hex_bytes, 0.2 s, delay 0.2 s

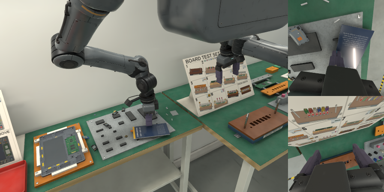R 393 413 881, 18 98 10, 89 -20 42, 94. L -8 559 727, 1 100 0, 12 0 -99, 0. Base. Camera 587, -3 49 87, 100 6 0

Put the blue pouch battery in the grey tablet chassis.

8008008008008008000007F97F9783800800800FFF800800800
